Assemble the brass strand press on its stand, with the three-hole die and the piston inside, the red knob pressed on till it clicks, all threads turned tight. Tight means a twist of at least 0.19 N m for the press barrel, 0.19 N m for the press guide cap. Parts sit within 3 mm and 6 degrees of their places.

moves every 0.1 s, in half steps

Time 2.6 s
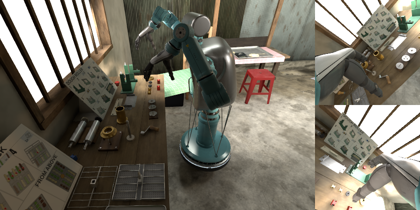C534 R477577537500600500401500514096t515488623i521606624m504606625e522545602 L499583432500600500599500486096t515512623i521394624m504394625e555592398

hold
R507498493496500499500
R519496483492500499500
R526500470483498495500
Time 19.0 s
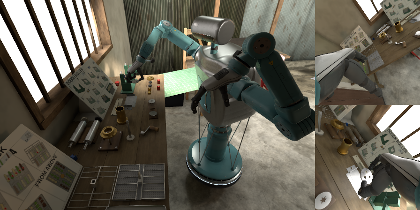C534 R459619497501600500407500464026t517519607i517575608m506545563e511556572 L542583370500600500599500515096t515512623i521394624m504394625e605592354

hold
hold
hold
B505504506
B514513516
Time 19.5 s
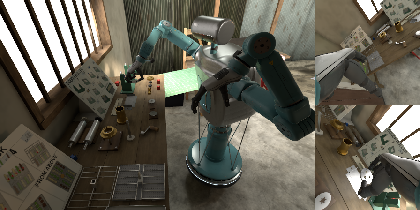C534 R458619496500600500407500464026t517519607i517575608m506545563e509556571 L542583370500600500599500515096t515512623i521394624m504394625e606592353

B524523528
B532531538
B538537545
B542542549
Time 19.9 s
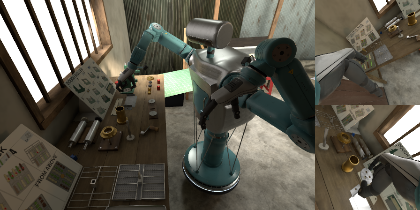C534 R448619465500600500411500454026t517519607i517575608m506545563e491556545 L545583349500600500597500526096t515512623i521394624m504394625e610592340

B543543551
B542542551
B539539548
B534534541
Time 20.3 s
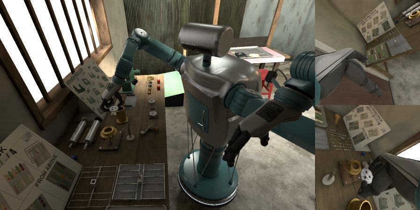C534 R439620424501600500419501442026t517519607i517575608m506545563e469556505 L551583322500600500592500539096t515512623i521394624m504394625e618592320

B527527532
B518518522
B508508511
hold
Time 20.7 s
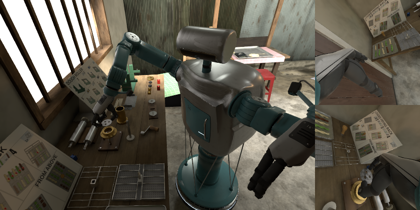C534 R437620396500600501424501435026t517519607i517575608m506545563e461556485 L558584305500600500588500547096t515512623i521394624m504394625e624592312

hold
hold
hold
R500500500
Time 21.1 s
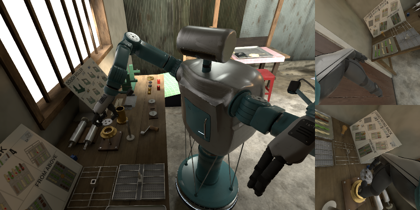C534 R437619398500600500424500435026t517519607i517575608m506545563e461556486 L558583306500600500588500547096t515512623i521394624m504394625e624592312

hold
hold
hold
R493514513
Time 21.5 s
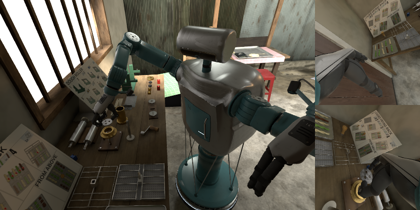C534 R437620398500600500424500435026t517519607i517575608m506545563e461556486 L558583306500600500588500547096t515512623i521394624m504394625e624592312

R487530524500502500500
R482538528500512500500
R482536525500524500500
R484534524500528500500
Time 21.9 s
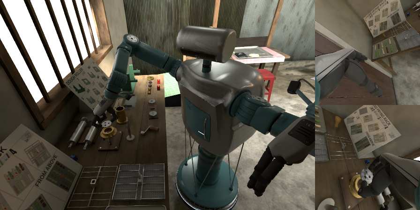C534 R434627403501600500417500444026t517519607i517575608m506545563e460559488 L558583306500600500588500547096t515512623i521394624m504394625e624592312

R488534522500528500500
R490532518501526501500
R491528514501522501500e490518496
R494526508500514500500e487526498
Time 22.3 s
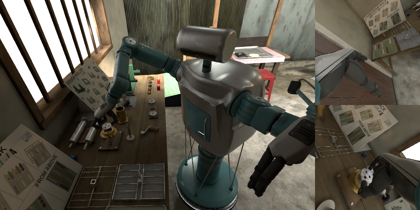C534 R432634407500600500409500459026t517519607i517575608m506545563e458562487 L558583306500600500588500547096t515512623i521394624m504394625e624592312

R496524507500508500500e492518500
R498516504
hold
hold
hold
